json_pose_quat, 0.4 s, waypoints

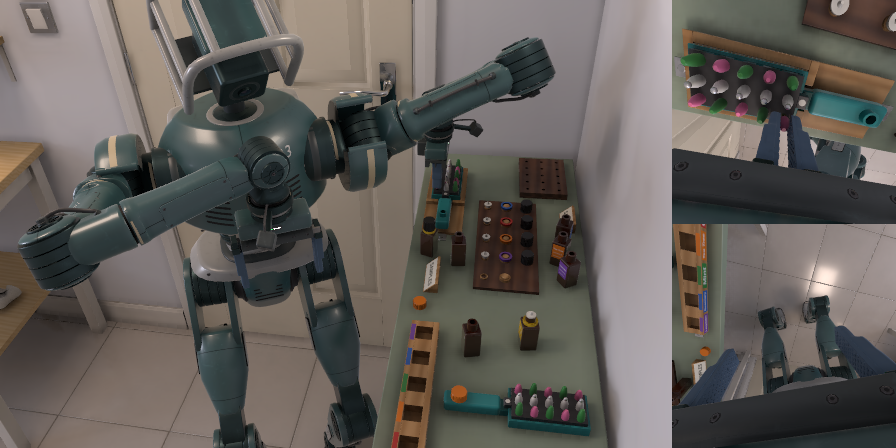R 288 20 242, 0 0 -100, 0 -100 0, 110. L -121 439 59, -1 1 -100, 90 -43 -1, 10. Base. Camera 1098 -28 952, -78 14 -61, 23 97 -7
{"right": {"position": [0.288, 0.020, 0.242], "rotation": [0.000, -1.000, 0.000, 0.000], "gripper": 0.110}, "left": {"position": [-0.121, 0.439, 0.059], "rotation": [0.006, -0.846, -0.533, 0.001], "gripper": 0.010}, "base": [0.000, 0.000, 0.000]}

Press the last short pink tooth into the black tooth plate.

{"left": {"position": [-0.121, 0.439, 0.051], "gripper": 0.006}}
